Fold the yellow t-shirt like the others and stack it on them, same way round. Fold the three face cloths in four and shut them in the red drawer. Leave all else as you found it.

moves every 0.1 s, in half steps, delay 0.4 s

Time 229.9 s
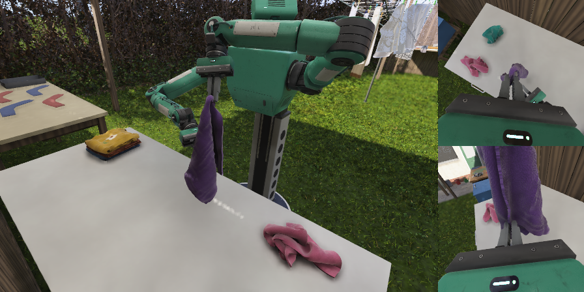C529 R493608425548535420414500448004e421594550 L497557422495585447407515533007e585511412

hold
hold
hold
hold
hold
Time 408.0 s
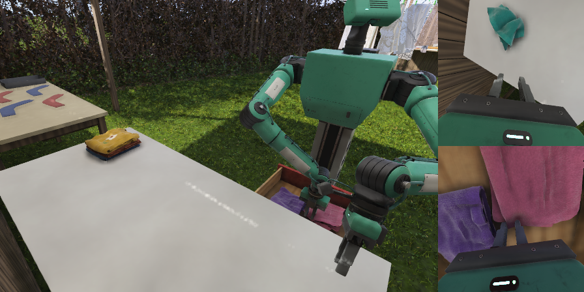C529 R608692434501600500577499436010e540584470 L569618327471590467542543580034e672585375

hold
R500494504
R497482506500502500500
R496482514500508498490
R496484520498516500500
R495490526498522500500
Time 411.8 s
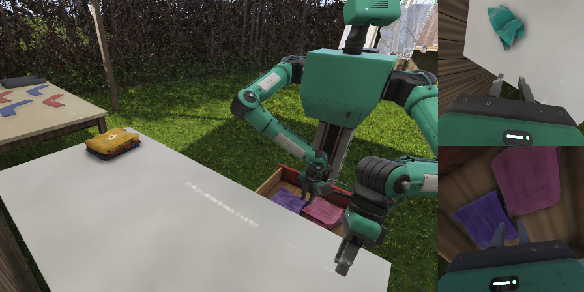C529 R603674441500600500558500418026e530575474 L569618327471590467542543580034e672585375

R500484502
R500496504
hold
hold
R488492501500508496504 L502500504500500500516
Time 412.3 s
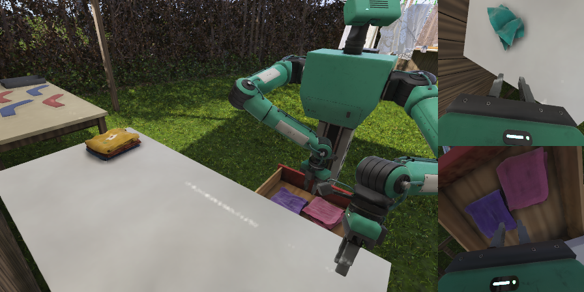C529 R603661441500600500558500418026e527564474 L569618327471590467542543580034e672585375

R474484501503516492500 L502502504500502498500
R464478500504522486500 L502504504
R458474499504526484500 L502504504502502498500
R454472498506528485500 L502506504
R454470498506530483500 L503506504502502498500
R452470498506532483500 L503506504502502496500
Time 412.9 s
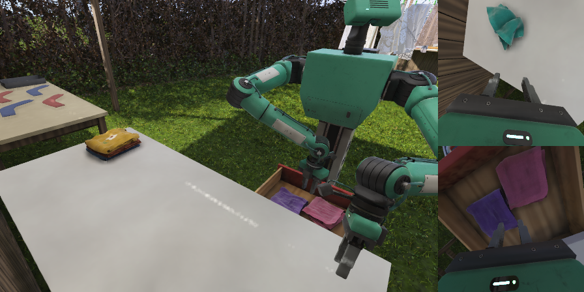C529 R600659441503600501553500415030e524564477 L569618327471590467543543579050e672585375

R450468498506532483500 L504506502
R448468500506530483500 L503506504500502498500
R447468502504528480500e464500566 L503508504502502496500
R447466502499526478500e462504578 L503508504
R443464501493524473500e463508588 L504506502502502498500
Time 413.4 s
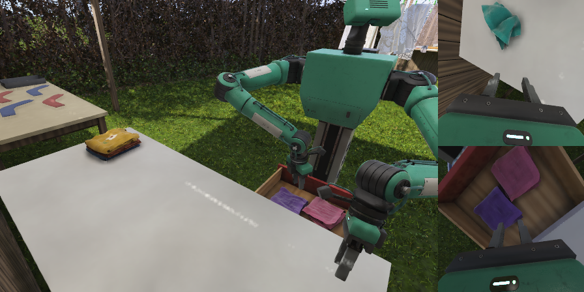C529 R588652440519598503527498404030e511563493 L570621328472591470545540580050e672585375

R443466505491522473500 L503506504
R441464505491522473500 L503506504502502498500
R441462505491522473500 L504506502502502496500
R441464505491524473500 L504508502
R441464505491524473500 L503508504500502498500
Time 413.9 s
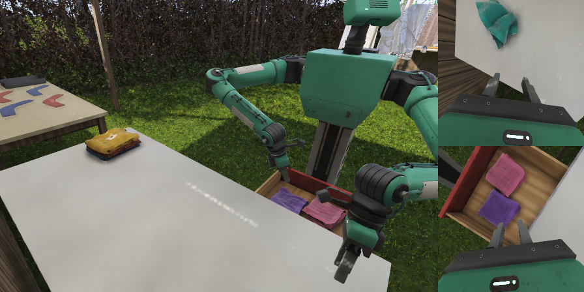C529 R573643440540592497501496400030e500563514 L570623328474592472548537580050e672586376

R441462505493522473500 L506508503502502498500
R441462505493522473500e499512562 L506506503502502498500
R441462505491522473500e501510561 L506508503502502498500
R439460505491522475500e502510553 L504508502502502496500
R437462504491522473500e504516551 L504508502
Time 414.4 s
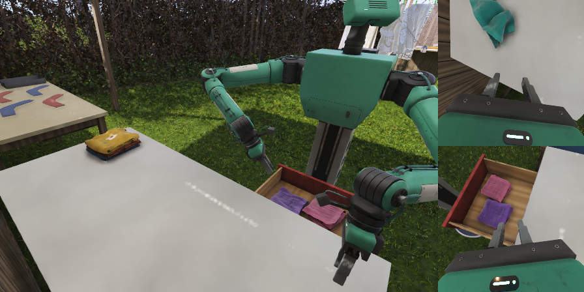C529 R556633441559577478477491403030e495567539 L571626329476593474550535579050e672587376

R437460502491524473500e505514543 L504506502502502498500
R439460503493524473500 L506506503502502498500
R445464503493520475500 L506506503
R449468504492518479500 L506506503500502498500
R459474503494514483500 L504506502
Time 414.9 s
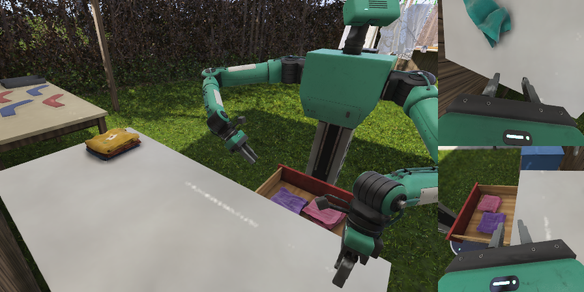C529 R536621442571556457452493412030e495571559 L572628329478595476552532579050e671587376

R471480503495510487500e507522511 L504502502502500498500
R486488500497506494500
R498496502 L502498500
hold
hold
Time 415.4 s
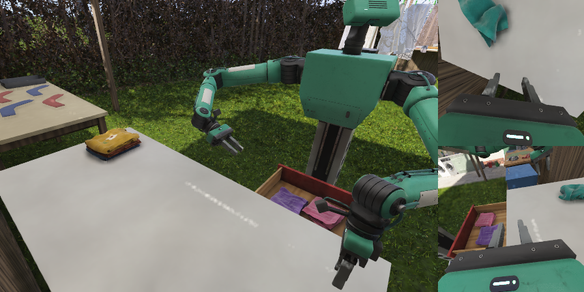C529 R523613443572539443438499422030e496573566 L572630329479595478554531579050e671588376

hold
hold
R504498500
R506498499 L506496501
hold
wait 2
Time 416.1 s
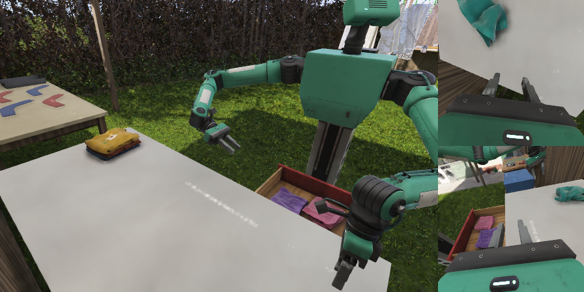C529 R521612443572536440436499423030e497575567 L573631329479595479554529579050e671587376

B501500500
B507500500
B519500500
L498502498 B531500499
B539500499
B542500499
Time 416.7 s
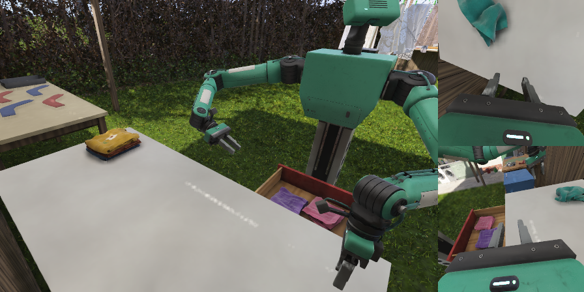C529 R521612443572536440436499423030e497575567 L573630329479595478554529579050e671587376

R504496502 B540500499
R507492507500500500500 B534500499
B523500499
B510500500
hold
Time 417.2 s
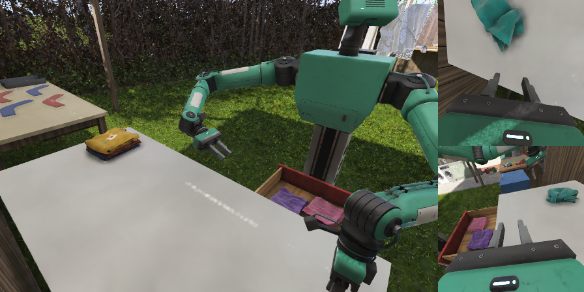C529 R509613429571536440436500423030e486575554 L561631316480596479554529579050e659587363

hold
hold
hold
hold
hold
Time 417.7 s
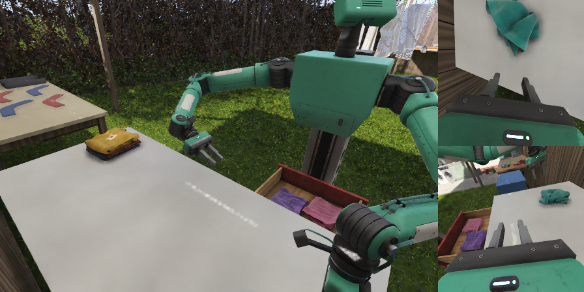C529 R503612422571536440436500423030e480575547 L554631308479595479554529579050e653587355

hold
hold
hold
L494512499500502498480
L484528500502502496500
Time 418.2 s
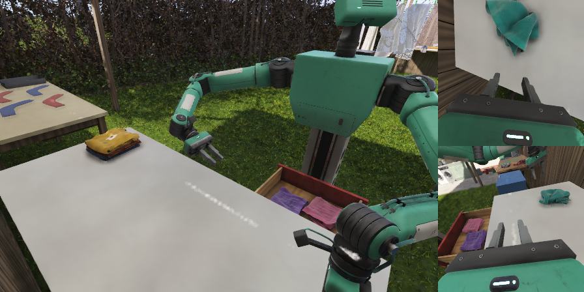C529 R503612422571536440436500423030e480575546 L554631308479595479554529579050e653587355

L476542501502504496500
L472550501503506494500
L470554500503504494500
L468552500503504494500
L470554500503506494500
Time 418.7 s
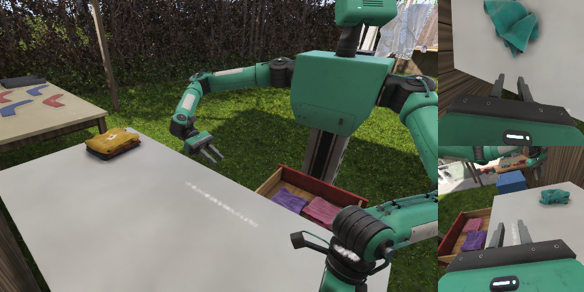C529 R503612422571536440436500423030e480575546 L552635308481596480556527578030e648589357

L472552501503506494500
L478540499500504496500
L486526500500502498500
L496512502
L500500502500500500500
